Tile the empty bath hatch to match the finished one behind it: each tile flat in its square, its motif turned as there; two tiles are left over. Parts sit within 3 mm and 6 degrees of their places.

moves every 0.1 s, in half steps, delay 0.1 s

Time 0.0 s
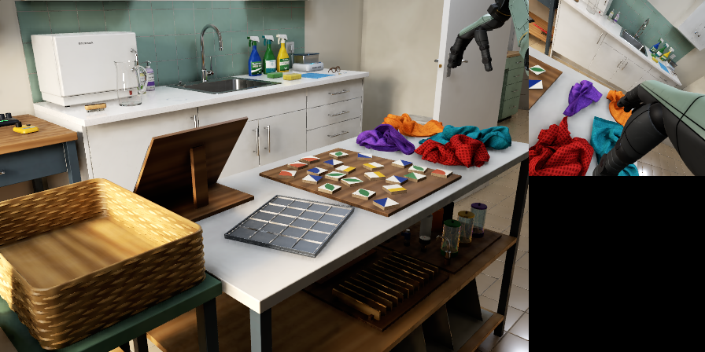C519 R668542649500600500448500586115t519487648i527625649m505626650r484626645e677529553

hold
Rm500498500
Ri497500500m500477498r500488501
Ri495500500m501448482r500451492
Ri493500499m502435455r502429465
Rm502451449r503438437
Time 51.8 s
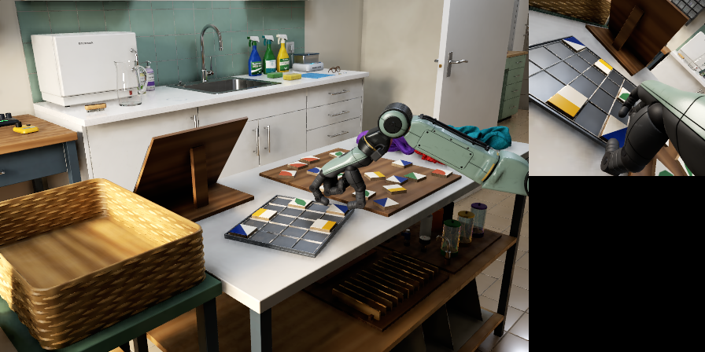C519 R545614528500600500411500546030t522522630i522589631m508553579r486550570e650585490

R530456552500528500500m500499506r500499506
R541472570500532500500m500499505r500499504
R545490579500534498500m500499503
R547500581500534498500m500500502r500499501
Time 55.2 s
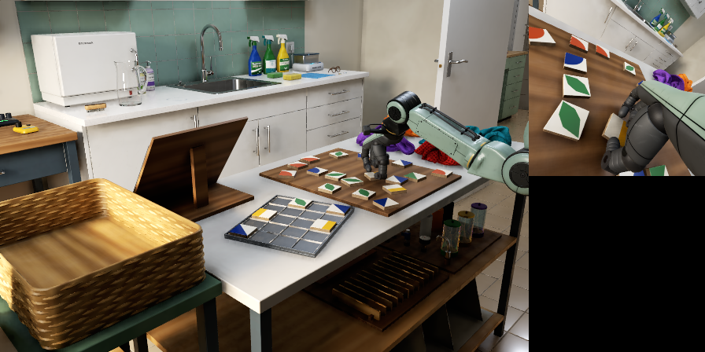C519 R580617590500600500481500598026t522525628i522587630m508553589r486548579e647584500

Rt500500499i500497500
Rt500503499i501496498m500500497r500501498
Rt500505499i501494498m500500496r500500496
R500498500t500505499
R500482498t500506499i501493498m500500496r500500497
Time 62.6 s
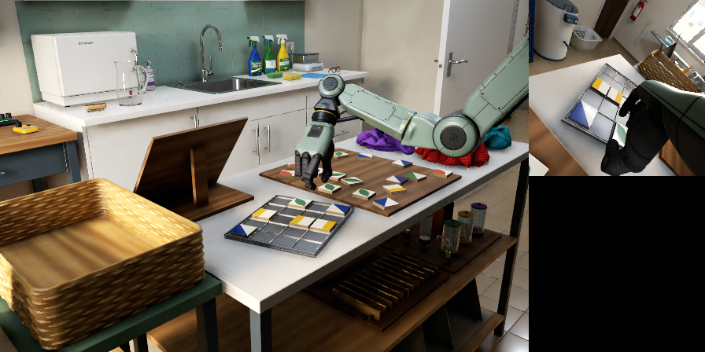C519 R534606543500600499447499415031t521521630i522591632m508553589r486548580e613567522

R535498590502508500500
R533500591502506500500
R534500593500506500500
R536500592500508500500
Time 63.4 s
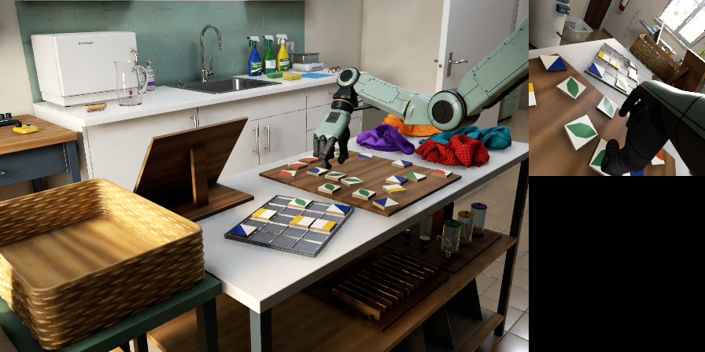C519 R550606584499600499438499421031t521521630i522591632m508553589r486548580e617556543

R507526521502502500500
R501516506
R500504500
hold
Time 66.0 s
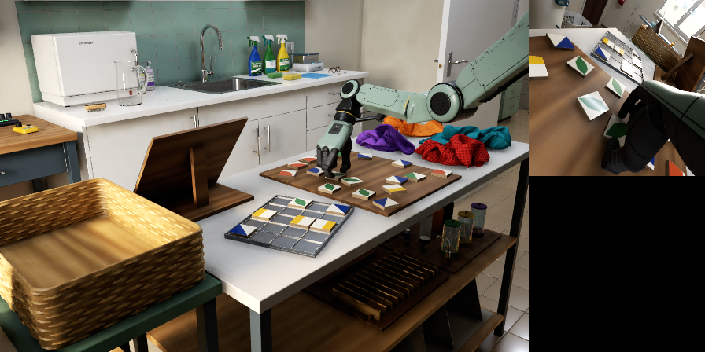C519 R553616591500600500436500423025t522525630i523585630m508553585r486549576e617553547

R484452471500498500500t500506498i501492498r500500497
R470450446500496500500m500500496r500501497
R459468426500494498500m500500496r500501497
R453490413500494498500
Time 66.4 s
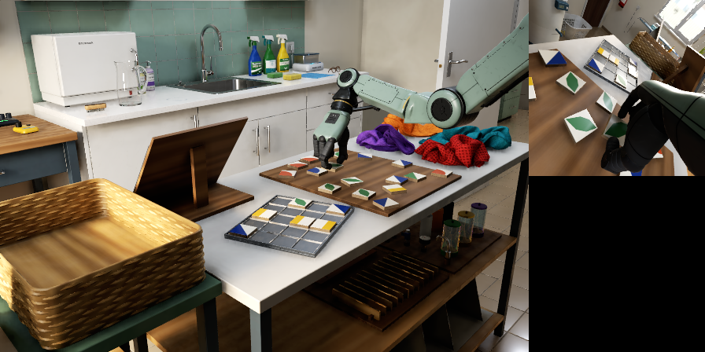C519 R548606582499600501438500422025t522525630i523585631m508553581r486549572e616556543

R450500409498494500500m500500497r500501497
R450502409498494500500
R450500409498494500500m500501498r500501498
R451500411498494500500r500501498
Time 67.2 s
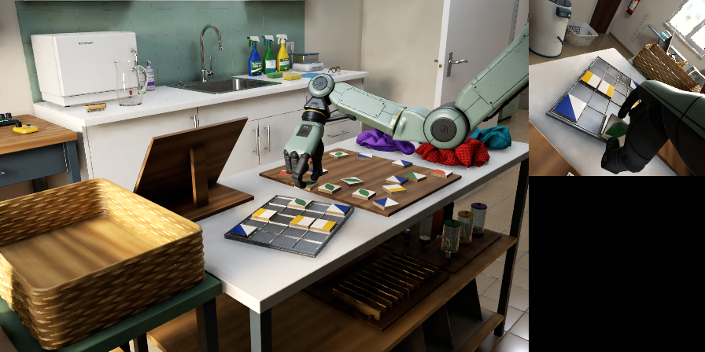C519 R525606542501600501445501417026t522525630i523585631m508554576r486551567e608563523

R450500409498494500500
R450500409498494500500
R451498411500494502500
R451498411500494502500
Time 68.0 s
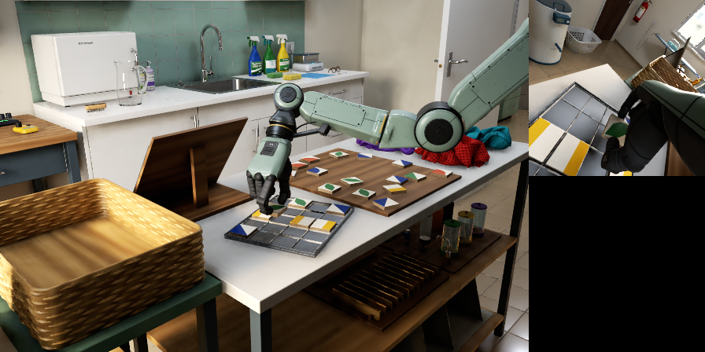C519 R503607502500600500453501412026t522525630i523585631m508554576r486551567e595560507

R477528456
R490532484
R498520499
hold
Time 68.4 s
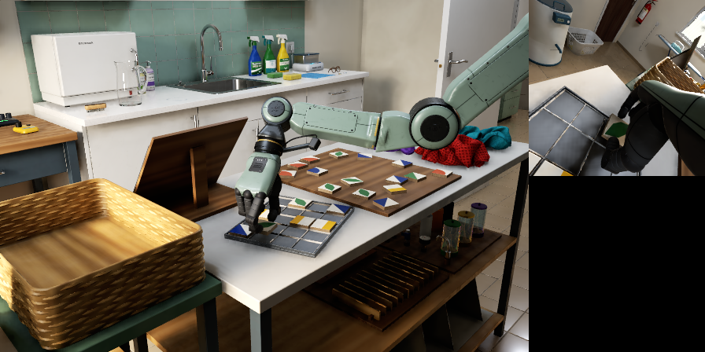C519 R498613493501600500454500411026t522525630i523585631m508554576r486551567e591557503

R502500501500500502500
hold
R500500500
hold
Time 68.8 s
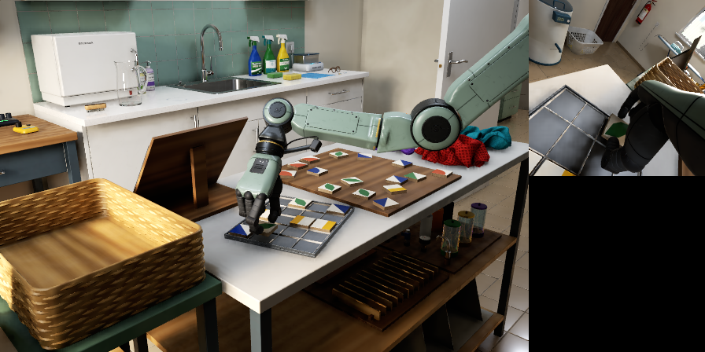C519 R498613494500600500454500411026t522525630i523585631m508554576r486551567e591557503

R500508500
R500516500
R500516500500498500500
R500514500
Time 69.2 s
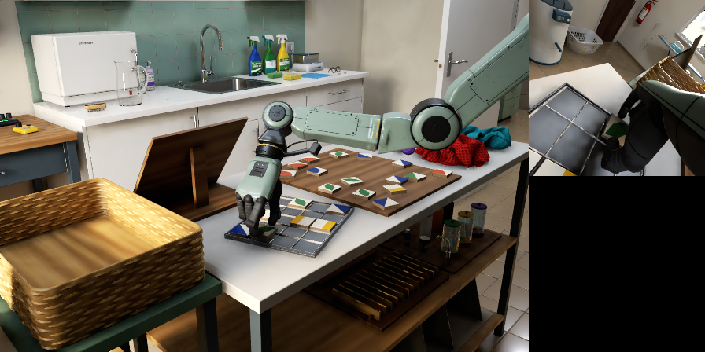C519 R498615494500600500455500411026t522525630i523585631m508554576r486551567e591557503

R500510500
R500508500
hold
hold
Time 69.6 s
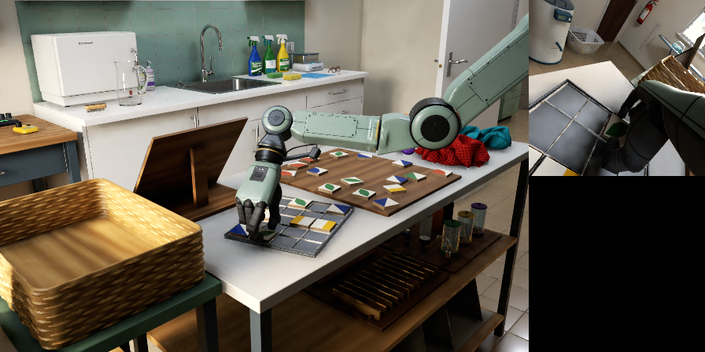C519 R498618494500600500455500411026t522525630i523585631m508554576r486551567e591557503

Rt500505498i501494498
R500502502t500502499i500498499
Rt500499500i500501500
R500498500
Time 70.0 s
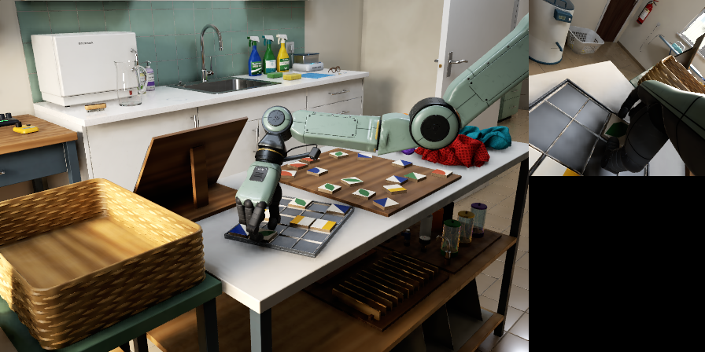C519 R498618494500600500455500411026t522525630i523586631m508554576r486551567e591557503

R500494500t500498500i500501500
R500488500t500498500i500503500m500499502r500499502
R500474502t499497502i499505501m500499507r500498506
R502460508500504500500t499498501i499504501r500499507
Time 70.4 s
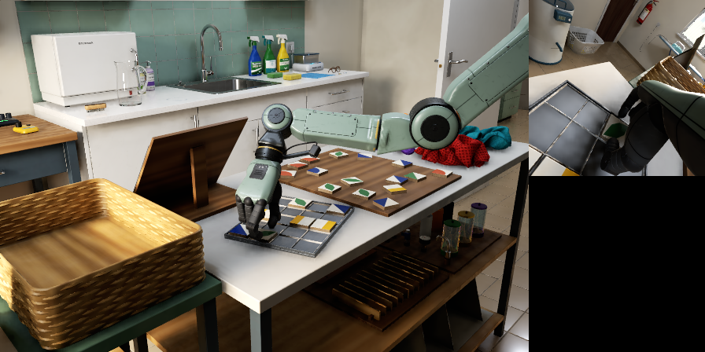C519 R498616494500600500455500411029t522523630i523588631m508553577r486551568e591557503

R506454533499516496500m500500507r500499507
R510458564497526495500t500500499m500500507r500499506
R513474583497532495500r500499505
R515492593497534495500m500500504
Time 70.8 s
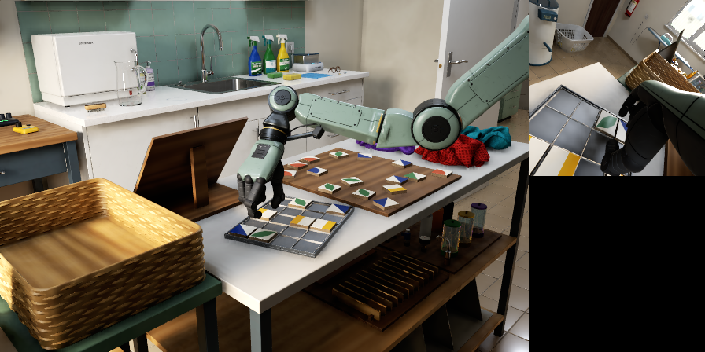C519 R500606504502600499443500418031t522521630i522591632m508553587r486549577e593558506

R516500595497534495500
R514500596497534497500r500500501
R514500596497534497500
R516500595495534497500
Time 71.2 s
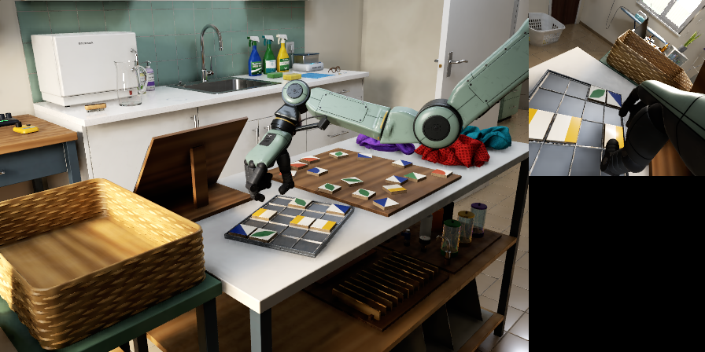C519 R503606525504600494423500436031t522522630i522591632m508553589r486548579e598560514

R516500595495534497500
R516500597497534497500
R516498597497534497500
R516498595496534499500
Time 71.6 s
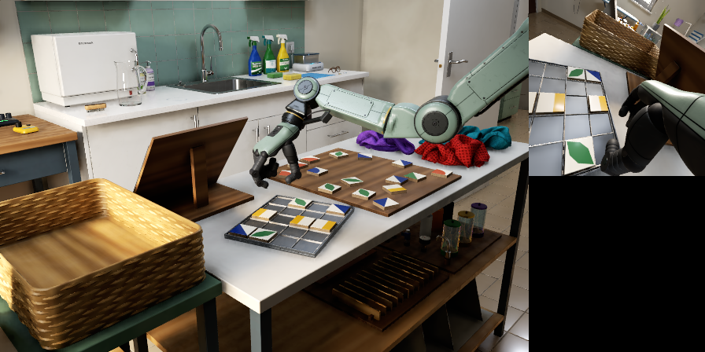C519 R507606546505599489409500459031t522522630i522591632m508553589r486548580e601559522

R516500595496534499500
R516500597498534499500
R518500595498534499500
R518498595496534499500
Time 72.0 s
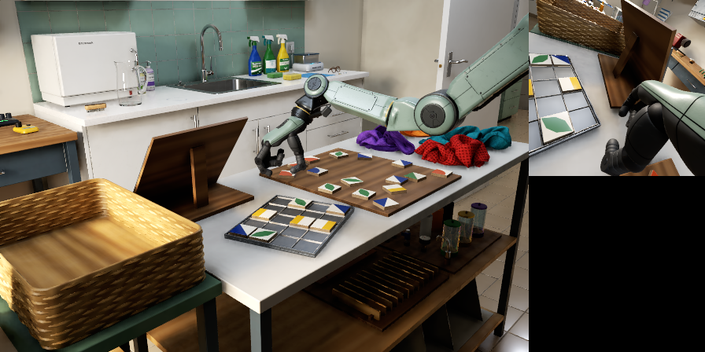C519 R511606568503599484401500484031t522522630i522591632m508553589r486548580e604557531

R516498595496534501500
R516500595496534501500
R516506589496532501500
R513512577498528500500
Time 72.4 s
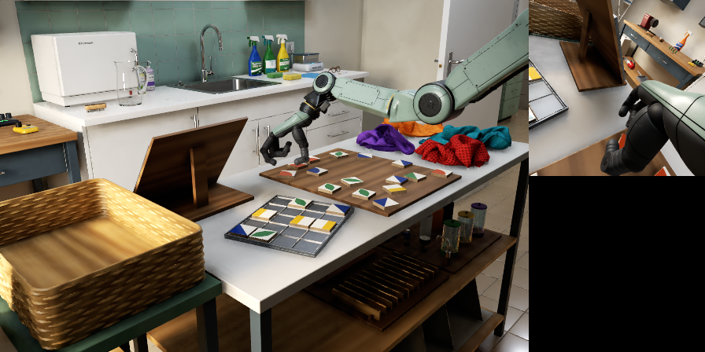C519 R514606589498598479401500511031t522522630i522591632m508553589r486548580e606552540

R508520549500518500500
R504526524500508500500
R502518508
R500506500
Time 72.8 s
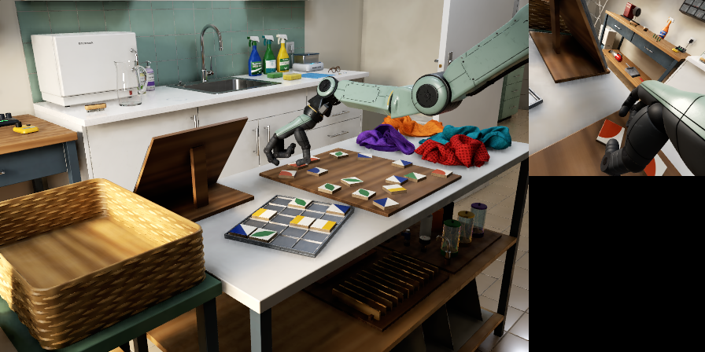C519 R516611598496597478402501522031t522522630i522591632m508553589r486548580e607548545

hold
hold
R499510496
R499520494
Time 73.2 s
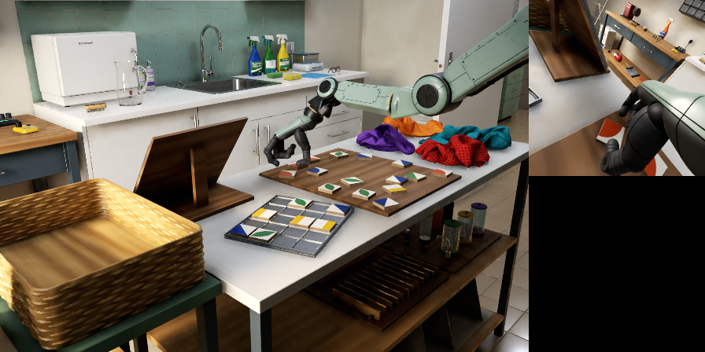C519 R516611598495598479402500522031t522522630i522591632m508553589r486548580e607548545

R499522494
R499518496
R499514496
R500510498
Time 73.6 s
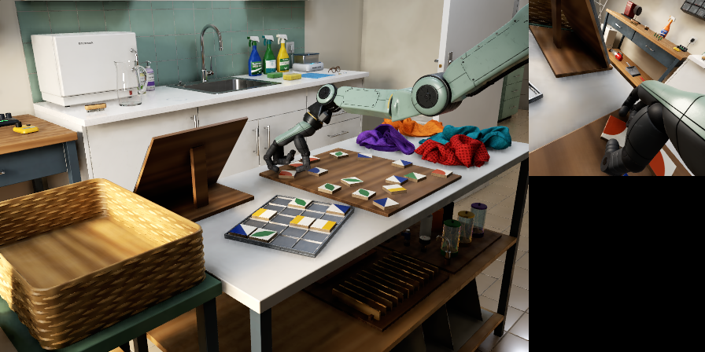C519 R516616597496598478402500522031t522522630i522591632m508553589r486548580e606548545

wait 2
R500500500
hold
Rt500502499i500498499
Rt501505499i501495499
hold
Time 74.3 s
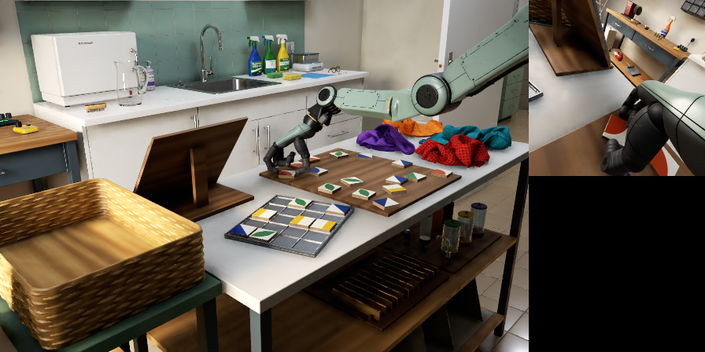C519 R516617597495598478402500522031t522522630i522591632m508553589r486548580e606548545

hold
Rt499497500i500496499
Rt499499501i500498499
Rt499501500i500496498m500500498r500500497
Rt500505499i501495498m500500496r500500496
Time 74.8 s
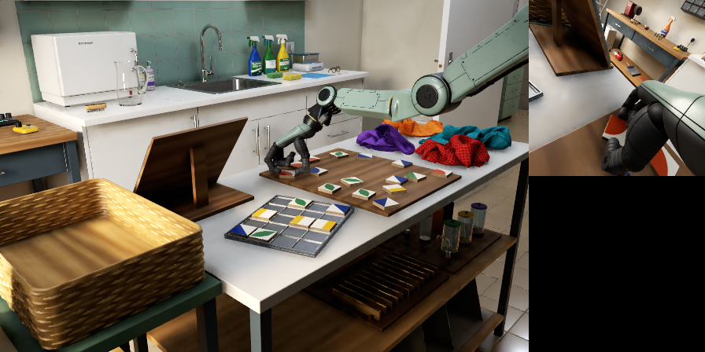C519 R516617597495598478402500522026t522523629i522585630m508553589r486548580e606548545

R500496500
R500482498t501506497i501492498m500500496r500500497
R499466496500502500500m500500496r500500497
R500462492500514500500m500500496r500500497
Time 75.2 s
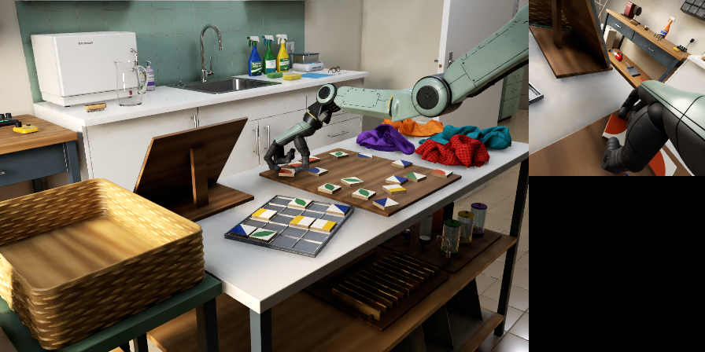C519 R516614597495598478403500522025t522525630i522585631m508553585r486549575e607549544

R500468485500528500500m500500496r500501497
R499476473500534500500m500500496r500501497
R496482468500534500500
R496490466500536500500t499505498m500500497r500501497
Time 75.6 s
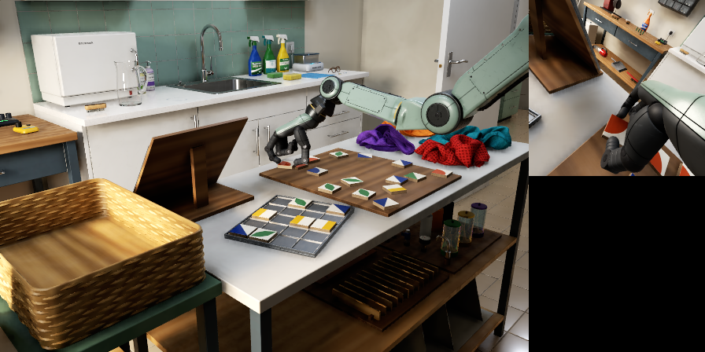C519 R515607592491598480409500542025t523525629i522586631m508553579r486550571e610558536

R495494464500536500500
R497496464500536500500m500501498r500501497
R497498464500536500500
R496500462500534498500
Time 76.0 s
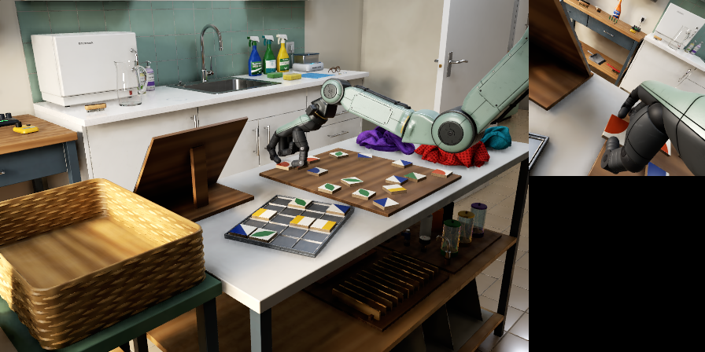C519 R514606585485597484425500566025t523525629i522586631m508553577r486551568e614566525

R495500462500534498500
R495502464500536500500
R495500464500536500500
R496500462500534498500
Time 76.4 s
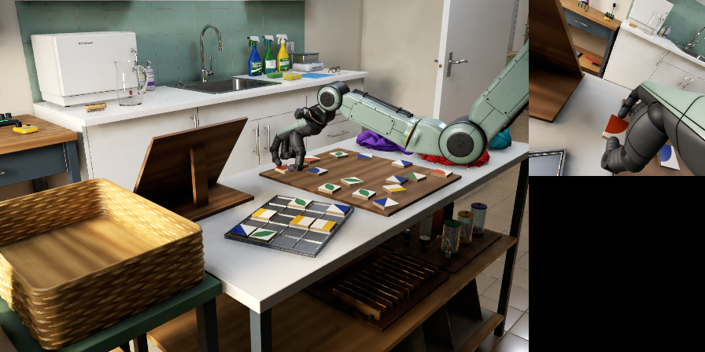C519 R513606577481597488446500584026t523525629i522586631m508554576r486551567e615570516

R496500462501534498500
R495502462502536500500
R495500462500536500500
R495500462500536498500
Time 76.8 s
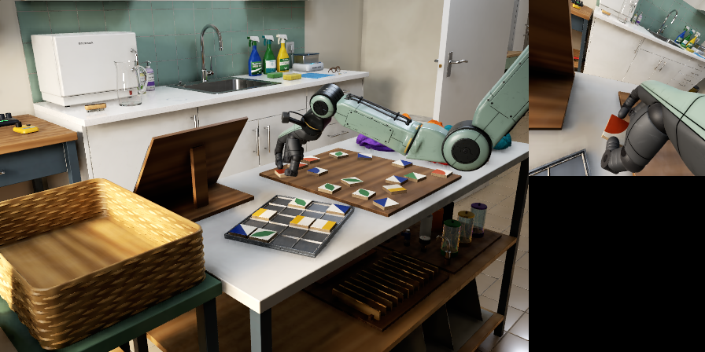C519 R512606569478597494472499596026t522525629i522586631m508554576r486551567e613571509

R495500464500536498500
R495500462500534498500
R495500462500534500500
R495500462500536500500
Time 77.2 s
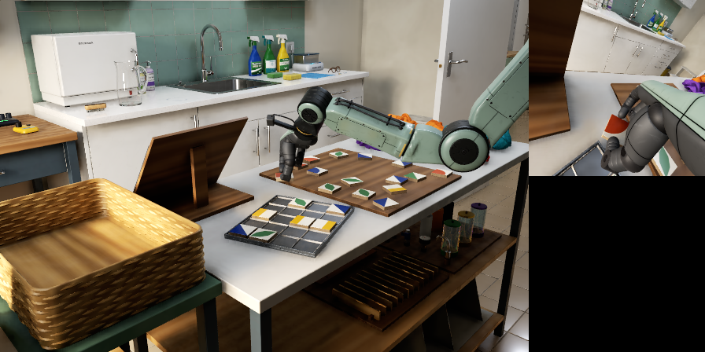C519 R511606561478597500499500600026t522525629i522586631m508554576r486551567e609570504

R495502464500536498500
R495504464500536498500
R495508464498534499500
R494512468498532499500
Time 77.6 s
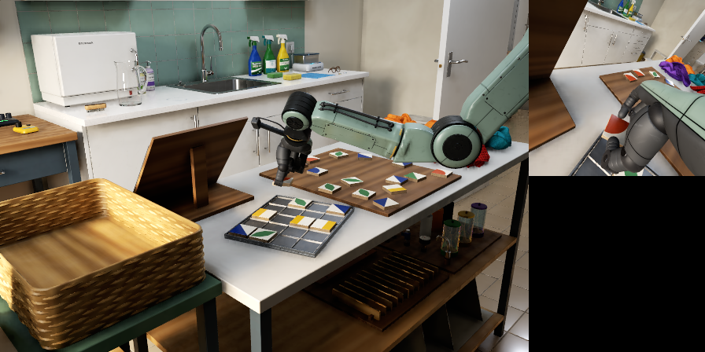C519 R510607553479597506527500596026t522525629i522586631m508554576r486551567e602566500

R496518474500530498500
R498522486500520500500
R500524492500508500500
R501518498
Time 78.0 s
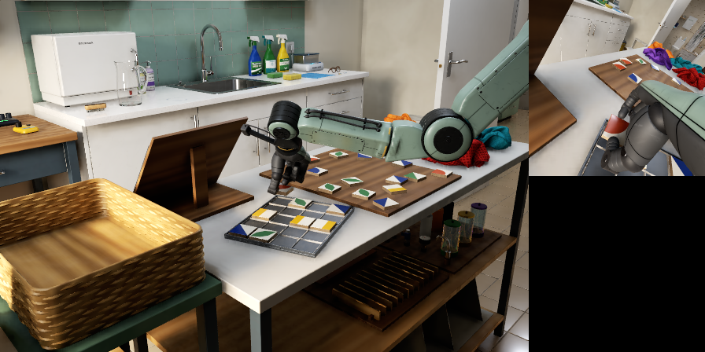C519 R509611548480597510545500589026t522525629i522586631m508554576r486551567e595562498

Rt498505498m500500499r500501500
hold
hold
R502508500
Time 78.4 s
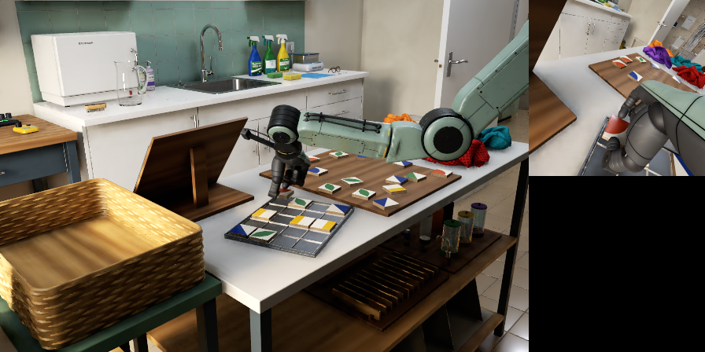C519 R509613548480598510545500589026t521525629i522586631m508554576r486552567e595562498

R504516499
R504518499500498500500
R502516500
R500512500
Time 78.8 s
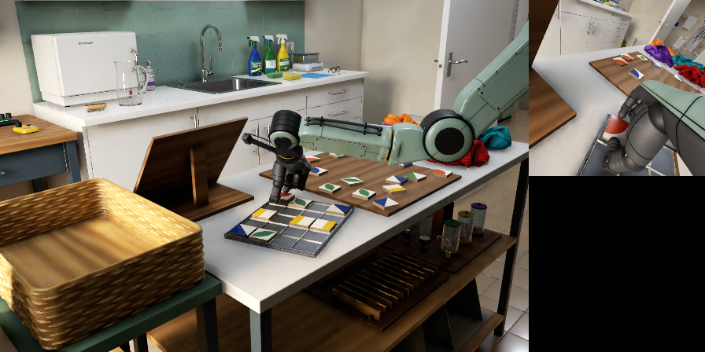C519 R510616548481598510544500590026t521525629i522586631m508554575r486552567e596562497

R500508500
R500504500
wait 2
Rt500503499i501495498
R500504500t500501500i500499500
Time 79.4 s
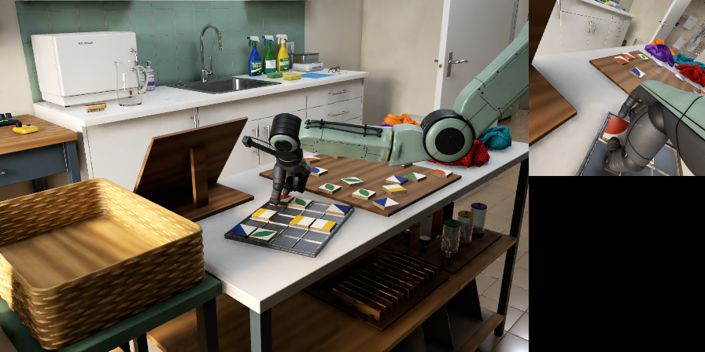C519 R510617548480598510544500590026t521525630i522586631m508554575r486552567e596562497

Rt500499500i500501500
R500500500
R500496500t500498500i500502500
R500488500t500498500
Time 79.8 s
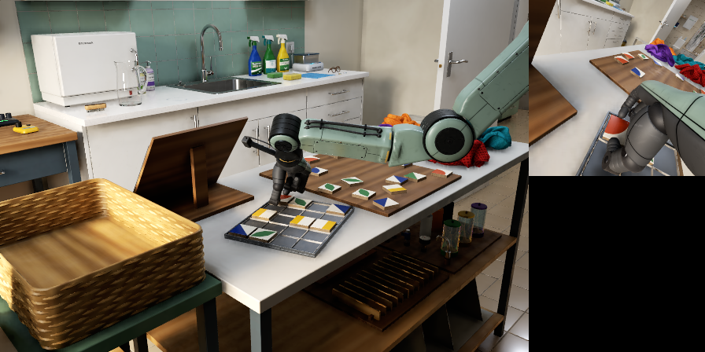C519 R510617548480598510544500590027t521524630i522586631m508554575r486552567e596562497

R502470501t500497502i499504501m500499506r500498505
R506454509t500498501m500499507r500499506
R525454535500496498500t500499500m500500507r500499506
R546460560499494494500m500500507r500499507
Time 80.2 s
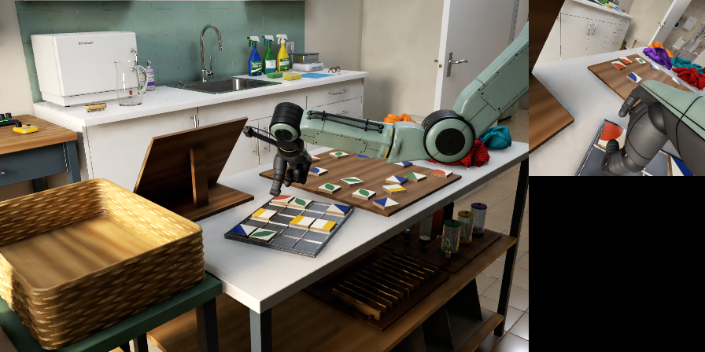C519 R511610549480598510543500590031t521521631i522590632m508553581r486550572e596563498

R558478576497494495500m500500507
R562492583497494495500r500499505
R565500585499494494500m500500503
R565500585499494494500
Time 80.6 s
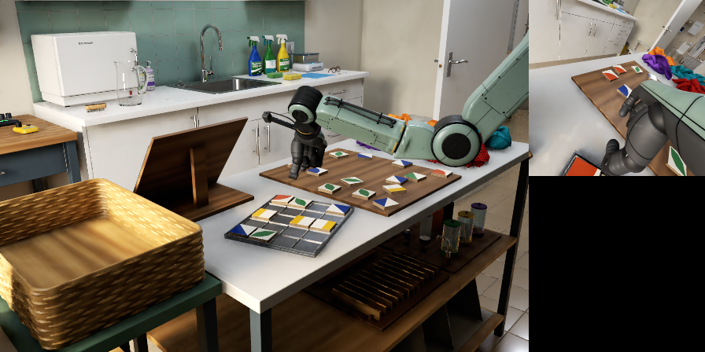C519 R524606566484598507539500592031t521521630i522590632m508553589r487549579e604567504

R564500583499494494500
R565498585499494496500
R565500585499494494500
R564500583500494494500
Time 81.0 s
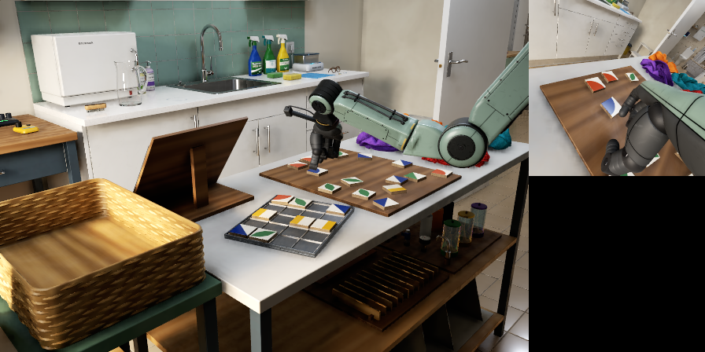C519 R539606585488599504534501594031t521521630i522590632m508553589r486549579e612570511

R564498583501494496500
R565500585499494496500
R565500585499494494500
R564500583500494494500
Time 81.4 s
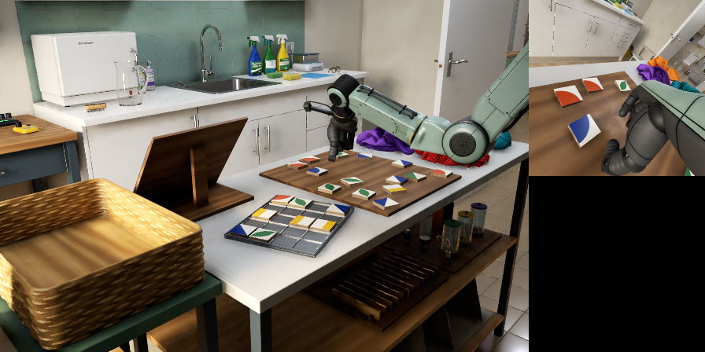C519 R554606604491600502529501596031t521521630i522590632m508553589r486549579e618571519

R564498583500494494500
R564498583500494494500
R564500583500494494500
R564500583499494496500
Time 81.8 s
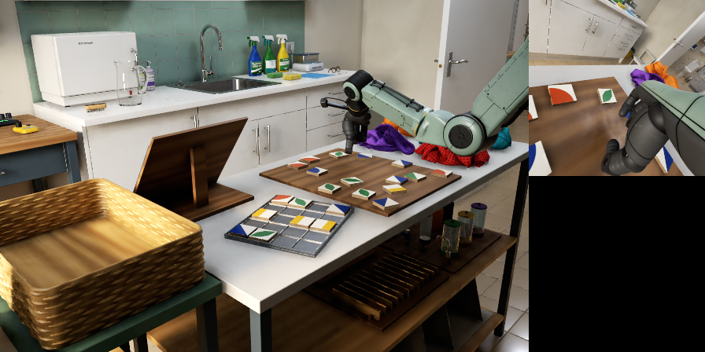C519 R569606623496600501524500597031t521521630i522590632m508553589r486549579e622569527

R561504579501494496500
R555510569501494496500
R536520545
R516526523
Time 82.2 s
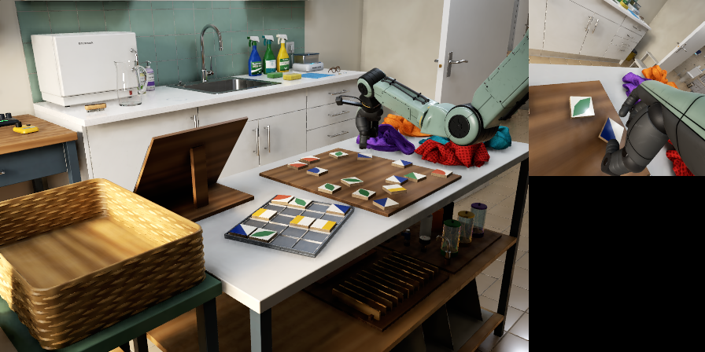C519 R582607639499600499520501598031t521521630i522591632m508553589r486549579e626565537

R504518507502500500500
hold
hold
hold
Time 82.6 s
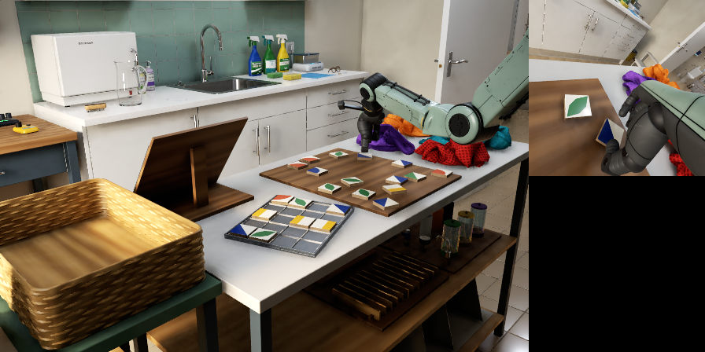C519 R583611641500600500519500598031t521521630i522591632m508553589r486549579e627565538

R500510498
R500522498
R500524498
R500520500
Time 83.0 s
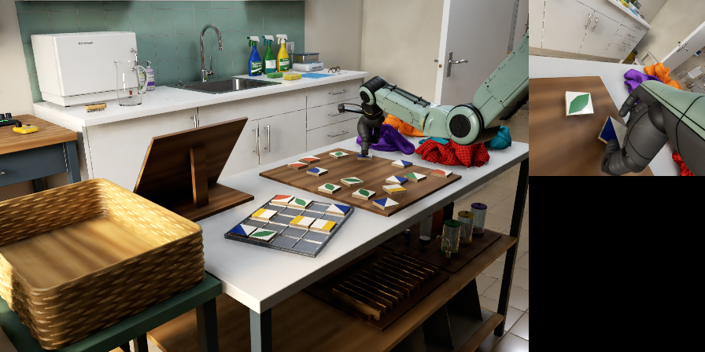C519 R583614640500600500519500598031t521521630i522591632m508553589r486549579e627565538

R502516500
R502512500
hold
hold
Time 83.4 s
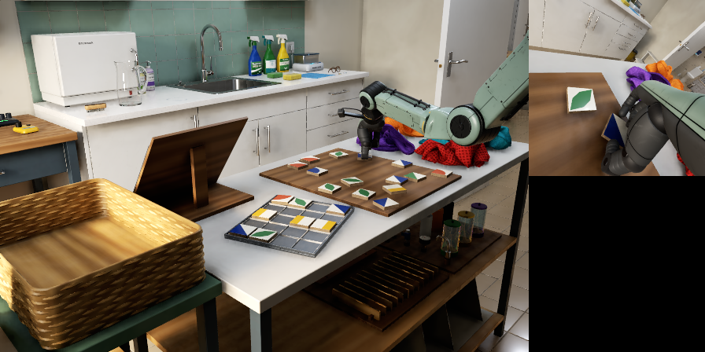C519 R583617640500600500519500598031t521521630i522591632m508553589r486549579e627566537

hold
Rt501504499i501497499
Rt501505499i501495499
Rt501505499
Rt500501500i500496499
Rt500498501i500499499
Rt500501500i500496498m500500499r500500499
Rm500500496r500500496
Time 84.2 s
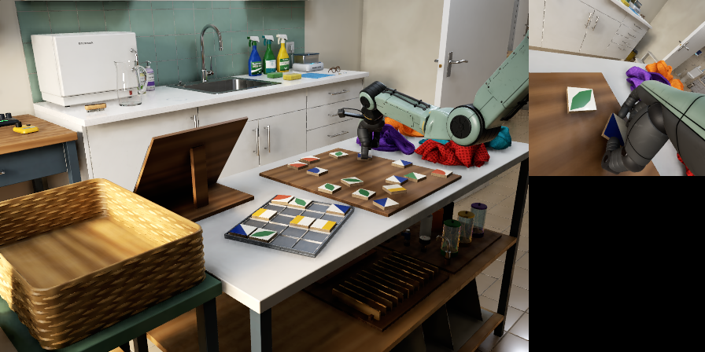C519 R583617640500600500519500598026t522524630i522586630m508553589r486549579e627566537

Rt501504498i501495499
R500490498m500500496r500500496
R498474499t500505498i501494499m500500496r500500497
R492458485500496500500i501493498m500500496r500500497
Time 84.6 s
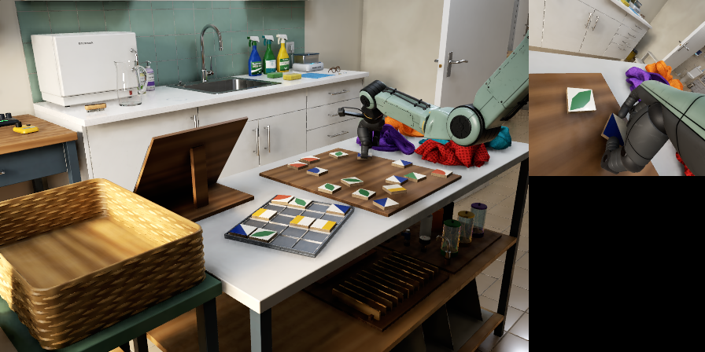C519 R583615640500600500519500598025t523525629i523586630m508553585r487549575e627566537

R481450457500486500500t500505498i501492498m500500496r500501497
R468460432500480498500
R460478417500478498500t500505498m500500496r500501497
R455494410498476500500
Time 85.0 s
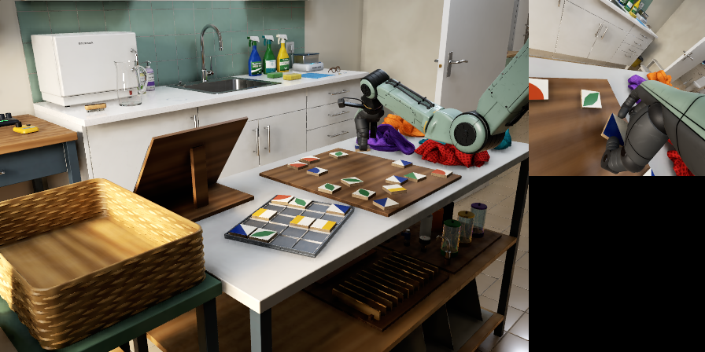C519 R578606629500600501509499600025t523525629i523586631m508553580r486550572e628569532

R454502407498476500500m500500497r500501497
R456502408498476500500i501492497m500501498
R456500406498476500500
R456500406498476500500t499505498m500501499r500501499
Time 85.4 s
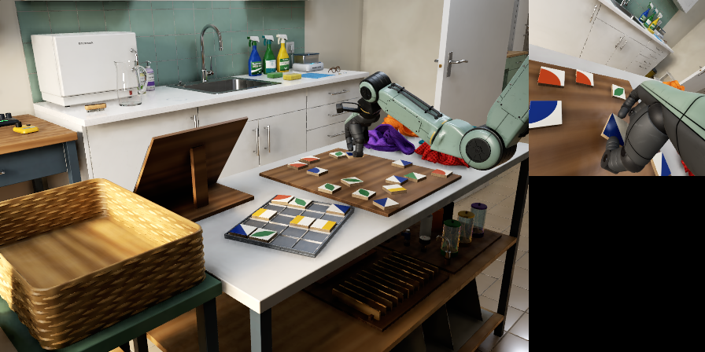C519 R568606609500600501490499600025t523525629i522586631m508553577r486551569e630575520

R456502406498476499500
R454502407498476499500
R454500408500474500500
R456500406498476500500
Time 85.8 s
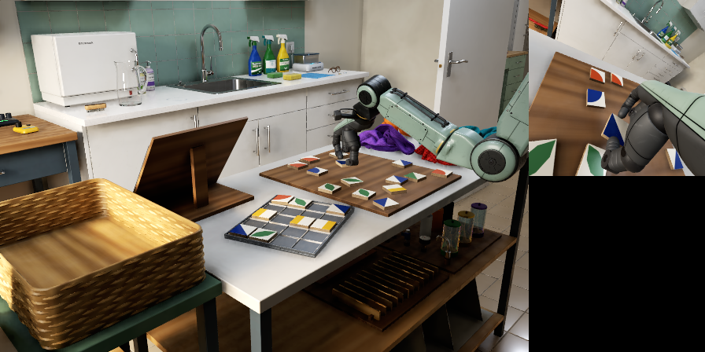C519 R557606588500600501472500596026t522525629i522586631m508554576r486552568e632579510

R456500406498476500500
R454500407498476500500
R456502406498476500500
R456500408498476500500
